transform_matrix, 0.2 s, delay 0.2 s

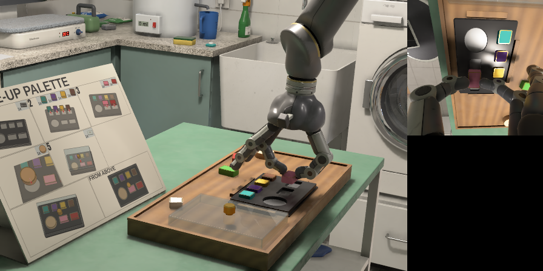R 512 -199 75, 4 -1 -100, 98 -19 4, 18, tips 0 -23 158, 30 111 167, 0 18 160, -30 113 167. Camera 312 1123 548, 27 -92 -29, -95 -29 4
matrix: 0.193 0.980 0.040 0.512 0.981 -0.192 -0.012 -0.199 -0.004 0.041 -0.999 0.075; gripper: 0.018; thumb: 0.000 -0.023 0.158; index: 0.030 0.111 0.167; middle: 0.000 0.018 0.160; ring: -0.030 0.113 0.167

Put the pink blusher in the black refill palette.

matrix: 0.167 0.985 0.044 0.517 0.986 -0.167 -0.003 -0.183 0.004 0.044 -0.999 0.062; gripper: 0.003; thumb: 0.000 -0.020 0.157; middle: 0.000 0.014 0.159
